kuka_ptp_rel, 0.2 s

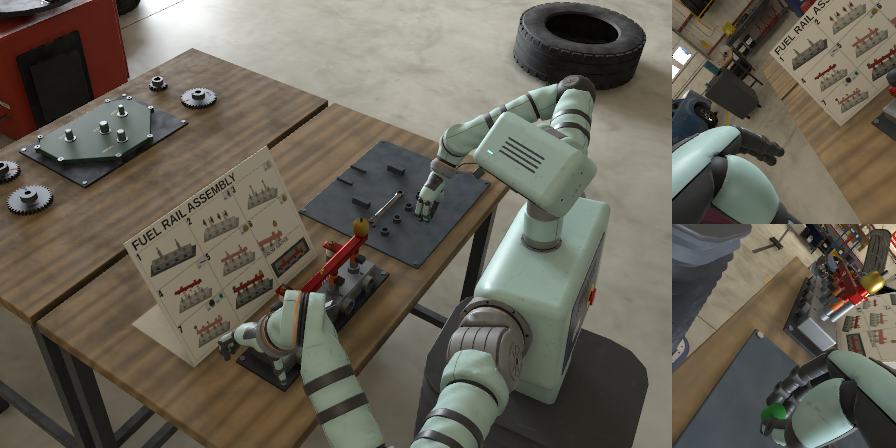R joints 63 104 -80 124 140 -43 -55, 355 -311 46, 0 0 -100, 27 96 0, 8, tips 13 29 104, 20 50 105, 5 49 105. L joints -19 89 60 122 125 -104 60, 359 424 273, 0 0 -100, -100 0 0, 81, tips 13 10 103, 18 -89 104, 3 -89 105. Torso joints 237. Base. Camera -67 970 1170, 35 -67 -66, -87 -49 3

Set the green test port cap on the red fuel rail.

R: PTP_REL {A1 6.20, A2 -1.17, A3 -1.42, A4 5.79, A5 -7.62, A6 0.71, A7 12.52}
R: GRIP(0.0)
R: SET_thumb({thumb_x 0.0, thumb_y 0.9, thumb_z 0.0})
R: SET_index({index_x -0.1, index_y -1.4, index_z -0.6})
L: PTP_REL {A1 0.01, A2 0.05, A3 -0.05, A4 -0.04, A5 -0.02, A6 0.05, A7 -0.02}
